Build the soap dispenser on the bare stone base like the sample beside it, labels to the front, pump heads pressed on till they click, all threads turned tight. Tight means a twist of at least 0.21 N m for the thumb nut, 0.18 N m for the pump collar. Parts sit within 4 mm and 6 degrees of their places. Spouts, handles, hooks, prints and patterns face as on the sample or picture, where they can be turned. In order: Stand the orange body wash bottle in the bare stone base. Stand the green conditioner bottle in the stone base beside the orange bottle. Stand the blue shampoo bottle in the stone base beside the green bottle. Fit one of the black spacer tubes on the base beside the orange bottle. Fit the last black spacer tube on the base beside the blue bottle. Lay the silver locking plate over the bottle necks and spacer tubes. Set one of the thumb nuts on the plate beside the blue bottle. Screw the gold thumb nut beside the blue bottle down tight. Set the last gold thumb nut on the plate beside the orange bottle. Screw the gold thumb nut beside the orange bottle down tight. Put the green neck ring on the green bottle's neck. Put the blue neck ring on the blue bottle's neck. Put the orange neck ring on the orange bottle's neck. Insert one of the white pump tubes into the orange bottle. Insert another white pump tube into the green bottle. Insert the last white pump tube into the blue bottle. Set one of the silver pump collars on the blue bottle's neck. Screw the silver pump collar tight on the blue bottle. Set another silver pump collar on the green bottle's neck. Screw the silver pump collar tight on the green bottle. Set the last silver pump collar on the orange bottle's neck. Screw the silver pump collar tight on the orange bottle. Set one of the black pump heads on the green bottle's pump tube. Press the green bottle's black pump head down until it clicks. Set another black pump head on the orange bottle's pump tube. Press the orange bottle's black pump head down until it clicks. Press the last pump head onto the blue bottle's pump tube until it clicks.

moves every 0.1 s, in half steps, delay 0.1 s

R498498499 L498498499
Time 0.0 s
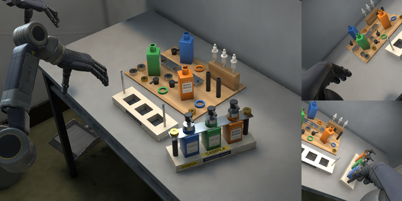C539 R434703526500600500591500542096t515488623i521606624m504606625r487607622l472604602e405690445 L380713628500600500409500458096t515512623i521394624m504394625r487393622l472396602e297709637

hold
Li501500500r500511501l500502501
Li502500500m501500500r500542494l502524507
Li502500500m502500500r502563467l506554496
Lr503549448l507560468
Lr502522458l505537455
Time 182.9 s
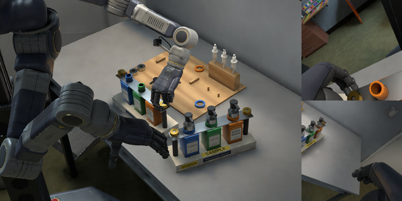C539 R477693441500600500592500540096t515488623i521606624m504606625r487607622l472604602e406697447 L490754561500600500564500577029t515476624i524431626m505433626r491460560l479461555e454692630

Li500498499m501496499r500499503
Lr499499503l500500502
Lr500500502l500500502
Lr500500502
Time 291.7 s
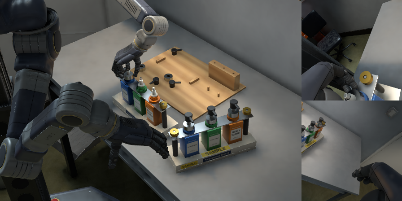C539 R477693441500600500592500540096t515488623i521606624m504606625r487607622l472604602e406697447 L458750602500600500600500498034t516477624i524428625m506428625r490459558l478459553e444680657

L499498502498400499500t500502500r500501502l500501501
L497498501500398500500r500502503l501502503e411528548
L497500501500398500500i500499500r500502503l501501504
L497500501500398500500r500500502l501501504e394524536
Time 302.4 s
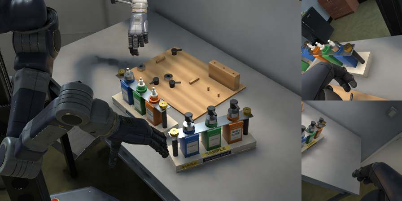C539 R477693442500600500592500540096t515488623i521606624m504606625r487607622l472604602e407697447 L464754650500600500506500600042t515482624i524425625m506424625r490460566l479461559e397684678

L505574552501452498500e475536483
L502588536501468498500e494542477
L500580517501484498500e508536479
L499558504e513524485
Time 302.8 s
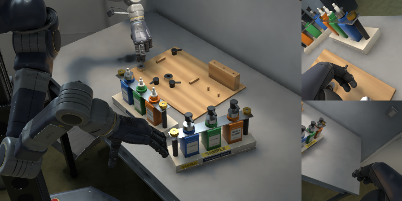C539 R477693442500600500592500540096t515488623i521606624m504606625r487607622l472604602e407697447 L465773660500600500474500596042t515482624i524425625m506424625r490460566l479461559e392693674

L500530500
hold
L498498499500500500500
hold
hold
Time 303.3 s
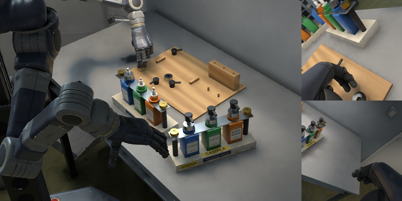C539 R477693442500600500592500540096t515488623i521606624m504606625r487607622l472604602e407697447 L465777660500600500473500596042t515482624i524425625m506424625r490460566l479461559e394695673

L500502500500492500500
L501508498500484500500
L499518497500488500500
L498524499
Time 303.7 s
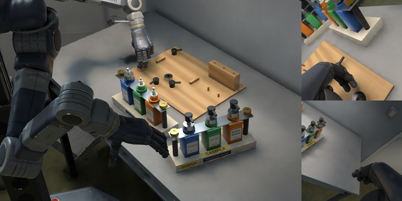C539 R477693442500600500592500540096t515488623i521606624m504606625r487607622l472604602e407697447 L465779660500600500466500594042t515482624i524425625m506424625r490460566l479461559e392697672

L498524499500498500500
L500518500t500497500i500503500m500503500
L500510500t500495500i500505500m500505500
L498502499500498500500
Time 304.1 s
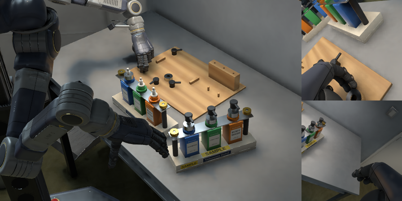C539 R477693442500600500592500540096t515488623i521606624m504606625r487607622l472604602e407697447 L465783660500600500466500594037t516479624i524427625m506427625r490460566l479461559e394699670

Lt499496500i500505500m500505500
L497498501500502500500t499496500i500504500m500504500
Lt500496500i500505500m500505500
Lt500498500i500501500m500501500
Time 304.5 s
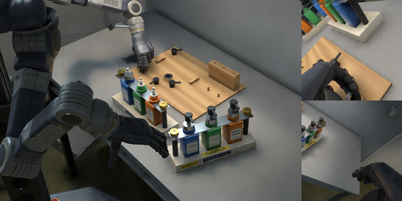C539 R477693442500600500592500540096t515488623i521606624m504606625r487607622l472604602e407697447 L465783660499600500466500594030t515477625i524431625m506431625r490460566l479461559e394699670

Lt501491498i499503499m500503499r500500498l500500499
Lt502484496i499506498m500506497r500500497l500500497
Lt502483495i499507498m500507497r500500497
Lt502483495i499509498m500509497r500500497l501500497
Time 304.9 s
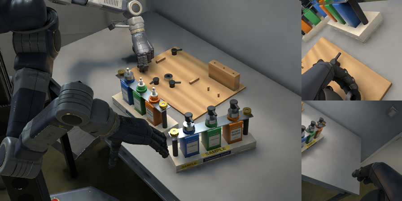C539 R477693442500600500592500540096t515488623i521606624m504606625r487607622l472604602e407697447 L465783660499600500466500594028t515475624i524432625m506432625r490460564l479461557e394699670

L498500499r500500497
L499498497t501484496r500500497l501499498
L499498497r500500497l500500498
hold
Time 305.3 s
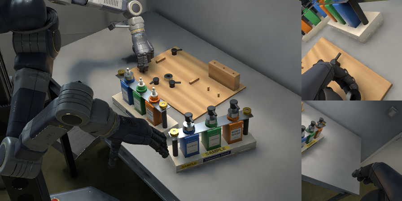C539 R477693442500600500592500540096t515488623i521606624m504606625r487607622l472604602e407697447 L465783660499600500466500594027t515475624i524432625m506432625r490460560l479460554e394699670

Lr500499497l500500498
hold
L499488497
L504464491498498499500r500499499l500499499e486484513
L511446474501494498500
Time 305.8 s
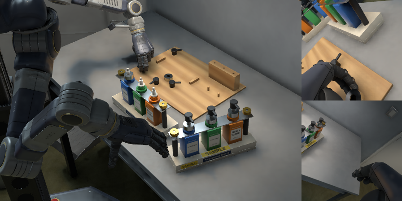C539 R477693442500600500592500540096t515488623i521606624m504606625r487607622l472604602e407697447 L466782659499600500466500594027t515475624i524432625m506432625r490459557l479460552e393698670

L524440444500490500500
L535442422500488500500r499499499l500499499
L539444415500486500500e512486508
L537444411500484500500e519482511
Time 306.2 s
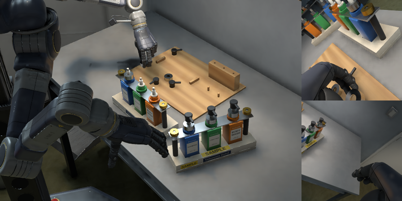C539 R477693442500600500592500540096t515488623i521606624m504606625r487607622l472604602e407698447 L471770649500600500460500591027t515475624i524432625m506432625r490458557l478459551e391695673

L533444411498484499500e520484509
L523444411498484499500e521486508
L512444409500484500500e523484509
L502442406500484500500e526482508
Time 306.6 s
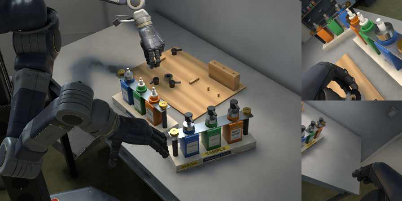C539 R477693441500600500592500540096t515488623i521606624m504606625r487607622l472604602e407697447 L478758629500600500449500586027t515475624i524432625m506432625r490458556l478458551e396691675

L492444407498484499500e525486505
L483444408498482499500e526492501
L473444409499482502500
L470446411499484502500
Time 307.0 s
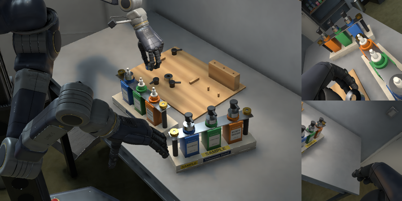C539 R477693441500600500592500540096t515488623i521606624m504606625r487607622l472604602e407698447 L477744605500600500438500578027t515475624i524432625m506432625r490458556l478458551e403688676

L470448411498484499500
L472464425498486499500
L481496453
L490516476499496502500
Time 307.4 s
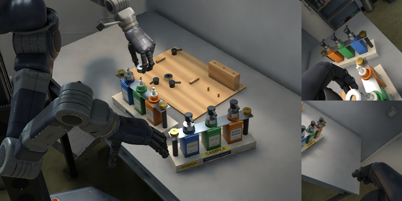C539 R477693441500600500592500540096t515488623i521606624m504606625r487607622l472604602e407698447 L471735589501600500431500572027t515475624i524432625m506432625r490458556l478458551e410692672

hold
L497504501
hold
hold
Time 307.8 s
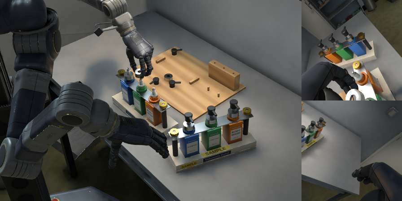C539 R477693441500600500592500540096t515488623i521606624m504606625r487607622l472604602e407698447 L470737586500600500429500571027t515475624i524432625m506432625r490458556l478458551e411695670

hold
hold
L498500503
hold
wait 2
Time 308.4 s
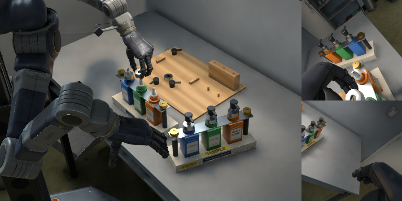C539 R477693441500600500592500540096t515488623i521606624m504606625r487607622l472604602e407698447 L470737586500600500429500571027t515475624i524432625m506432625r490458556l478458551e410695671

L498504503
L497510505
L498516503
L499522502
L497532501501500498500
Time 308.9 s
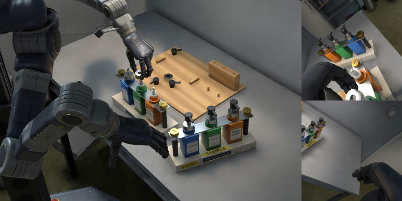C539 R477693441500600500592500540096t515488623i521606624m504606625r487607622l472604602e407698447 L470740586500600499429500571027t515475624i524432625m506432625r490458556l478458551e409695670

L497540501
L497536501
L498524503
L499510502
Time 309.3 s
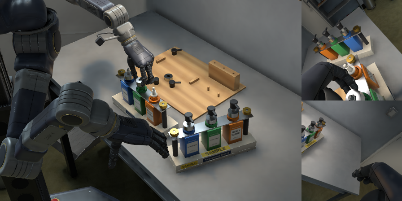C539 R477693441500600500592500540096t515488623i521606624m504606625r487607622l472604602e407698447 L470748586500600500429500571027t515475624i524432625m506432625r490458556l478458551e407698669

L497502501
hold
hold
L496502502502534501500
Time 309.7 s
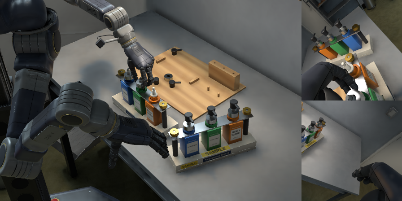C539 R477693441500600500592500540096t515488623i521606624m504606625r487607622l472604602e407698447 L470749586500600500429500571027t515475624i524432625m506432625r490458556l478458551e406698669

L496502502502570501500t502483496i499509498r500499500
L499502504500582500500e575422518
L499502504499584502500
L499502502499586502500
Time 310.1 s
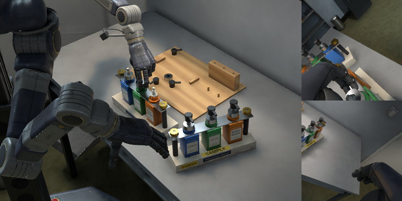C539 R478693441500600500592500540096t515488623i521606624m504606625r487607622l472604602e407698447 L470749587500600501478499598027t516474624i524432625m506432625r490457556l478458551e421684673

L497502501498596499500
L496500502498604499500
L497502501500608500500e587488441
L497502501500608500500
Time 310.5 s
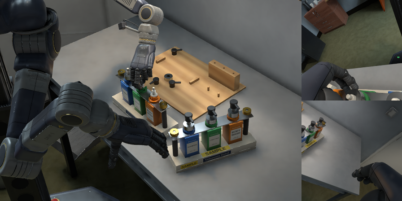C539 R477693441500600500592500540096t515488623i521606624m504606625r487607622l472604602e407698447 L470749586500600500542500591027t516475624i524432625m506432625r490457556l478458551e432684666

L497500501500608500500e587476424
L496502502502608501500t501486497i499508498m500507498
L498502503502608501500t500495499i499503499m500503499e567474417
L499500502500604500500t500501500i500499500m500499500
